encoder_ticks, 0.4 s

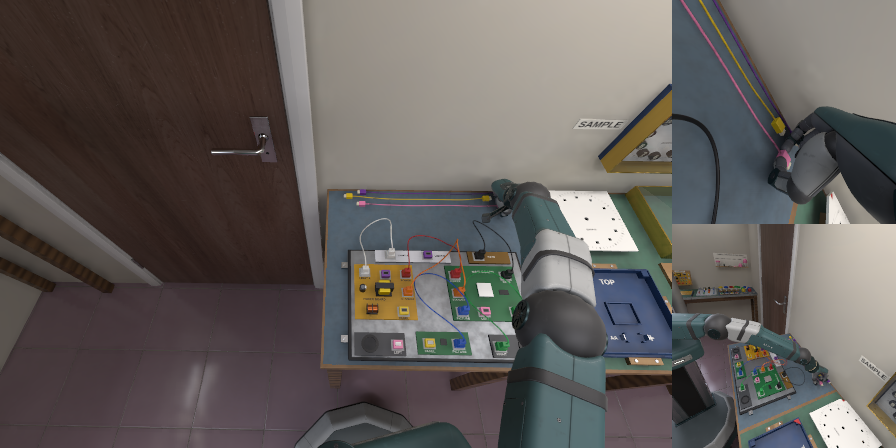R joints -54 79 39 20 -31, 530 647 -15, 34 -6 -94, 20 98 1, 2, tips 19 35 107, 18 59 108, 6 43 66. Torso joints 640. Base. Head 77 58. Camera -45 240 742, 11 51 -85, 98 -22 0
1430,2946,2490,2280,1695,2,19,35,107,18,59,108,6,43,66,640,0,0,2048,2928,2712

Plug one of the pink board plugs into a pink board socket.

1448,2873,2547,2288,1767,0,19,50,98,21,44,99,6,43,61,640,0,0,2048,2926,2712
